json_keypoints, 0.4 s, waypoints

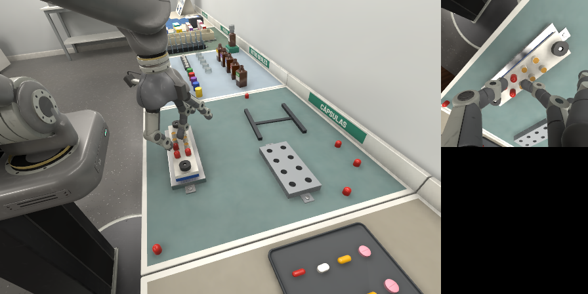R 350 -20 80, 0 0 -100, 74 68 0, 24, tips 0 -25 175, 30 119 162, 0 22 177, -30 116 164. Base. Camera 361 -472 407, 18 74 -65, 96 -28 -6
{"arm": {"points": [349.5, -20.1, 199.8, 333.5, -34.7, 79.7, 365.8, -5.1, 79.8], "thumb": [0.0, -24.7, 175.5], "index": [30.3, 118.5, 162.3], "middle": [0.0, 22.3, 177.4], "ring": [-30.3, 115.9, 164.0]}, "base": [0.0, 0.0, 0.000]}

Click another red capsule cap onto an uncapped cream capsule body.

{"arm": {"points": [349.9, -20.1, 198.3, 337.5, -31.3, 78.4, 361.8, -8.7, 78.3], "thumb": [0.0, -18.9, 175.8], "index": [30.3, 123.5, 158.5], "middle": [0.0, 16.0, 178.3], "ring": [-30.3, 124.4, 156.5]}, "base": [-0.2, 0.0, 0.001]}
